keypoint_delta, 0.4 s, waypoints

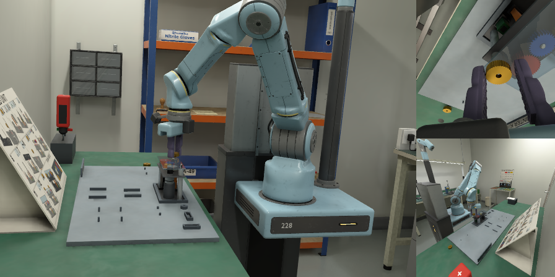R -71 268 1256, 0 100 0, -45 0 -89, 29. Base. Camera 383, 1 18 98, 100 -6 0

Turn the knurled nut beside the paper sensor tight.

R489499501455501500541501499 B500500500
